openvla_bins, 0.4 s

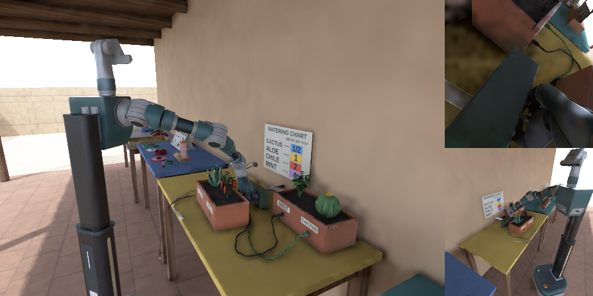R 140 295 1365, -4 90 43, 40 41 -82, 1, tips 16 35 106, 19 56 108, 6 45 63, -10 43 56, -22 42 51. Base. Camera 626, -1 -97 -23

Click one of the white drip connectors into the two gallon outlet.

130 128 129 127 130 128 1 129 128 128 128 128 128 128 128 128 128 128 128 128 128 128 128 128 128
